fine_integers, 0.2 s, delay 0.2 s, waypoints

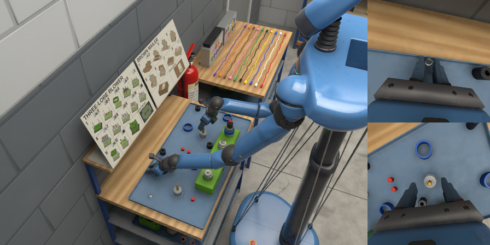R 533 -100 108, 33 -8 -94, -24 -97 0, 62. L 702 257 25, 71 -3 -71, -4 -100 0, 24. Base. Camera 41 1214 1557, 30 -63 -71, -91 -41 -2
53273,-10009,10802,30286,-3751,5385,6179,70154,25659,2472,28885,-523,11941,2390,0,0,0

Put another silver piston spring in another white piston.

53210,-9980,10817,30334,-3607,5332,6179,70167,25647,3330,28846,-645,11935,1178,31,-42,3
